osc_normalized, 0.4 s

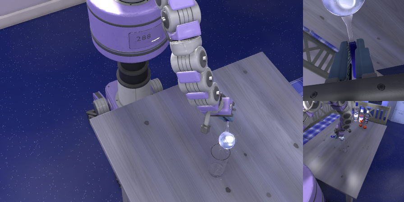R 611 101 972, 3 52 -86, -64 -65 -41, 13. Camera 1305 -509 2260, -54 25 -80, 42 91 0

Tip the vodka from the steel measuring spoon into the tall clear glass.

[0.066, -0.067, 0.061, 0.386, 0.125, -0.163, 1.00]
